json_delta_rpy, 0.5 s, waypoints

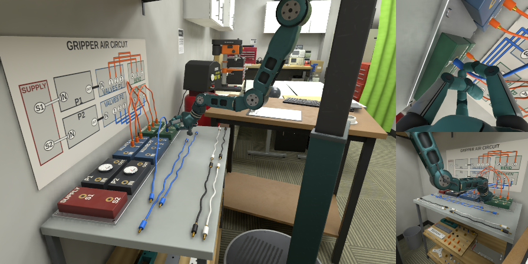R 615 81 927, 85 37 -39, 34 20 92, 16, tips 0 29 104, 11 6 151, -7 4 149. Base. Camera -162 966 1350, 52 -78 -36, -83 -56 0

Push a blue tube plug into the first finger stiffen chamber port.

{"arm": {"position": {"x": -1.2, "y": 1.3, "z": 4.9}, "rotation": {"roll": -0.4, "pitch": 1.9, "yaw": 0.1}, "grip": 0.09, "thumb": {"thumb_x": 0.0, "thumb_y": 0.0, "thumb_z": 1.0}, "index": {"index_x": -14.1, "index_y": -7.7, "index_z": -8.1}, "middle": {"middle_x": 17.3, "middle_y": -10.2, "middle_z": -13.7}}, "base": {"forward": 0.1, "left": 0.0, "turn_left": 0.0}}
